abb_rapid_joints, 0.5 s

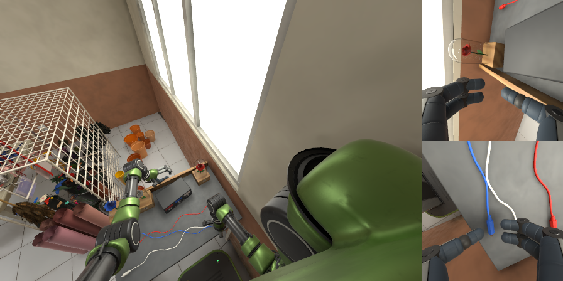R joints -8 -22 106 12 -112 28, 279 -189 829, 15 -9 -99, 94 -30 17, 24, tips 0 -21 129, 12 20 131, -12 20 131. L joints -12 36 49 17 -84 -79, 647 -45 959, -3 -83 -55, -5 55 -83, 24, tips 0 21 130, 12 -20 131, -12 -20 130. Torso joints 754. Base. Camera 105 -41 1761, 60 -35 -72, -50 -87 0
T_ROB_R: MoveAbsJ [-7.6,-21.9,106.1,11.8,-112.3,28.1], vmax, fine, tool0;
T_ROB_R: g_MoveTo 24.4;
T_ROB_R: Set_thumb [0.0,-21.2,129.3];
T_ROB_R: Set_index [11.5,20.3,130.8];
T_ROB_R: Set_middle [-11.5,20.3,130.8];
T_ROB_L: MoveAbsJ [-11.6,35.6,48.7,17.0,-84.3,-79.3], vmax, fine, tool0;
T_ROB_L: g_MoveTo 24.4;
T_ROB_L: Set_thumb [0.0,21.4,129.7];
T_ROB_L: Set_index [11.5,-19.8,130.7];
T_ROB_L: Set_middle [-11.5,-20.5,130.4];
Set_torso [753.9];
Set_base [0.0,0.0,0.0];

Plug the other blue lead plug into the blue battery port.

T_ROB_R: MoveAbsJ [-6.9,-19.7,101.7,11.8,-112.6,26.8], vmax, fine, tool0;
T_ROB_R: g_MoveTo 24.8;
T_ROB_R: Set_thumb [0.0,-21.4,129.4];
T_ROB_R: Set_index [11.5,20.9,130.7];
T_ROB_R: Set_middle [-11.5,20.9,130.7];
T_ROB_L: MoveAbsJ [-11.6,35.7,48.5,17.0,-84.3,-79.3], vmax, fine, tool0;
T_ROB_L: g_MoveTo 51.3;
T_ROB_L: Set_thumb [0.0,38.4,136.7];
T_ROB_L: Set_index [11.5,-36.8,137.7];
T_ROB_L: Set_middle [-11.5,-36.5,137.4];
Set_base [0.2,0.0,0.0];
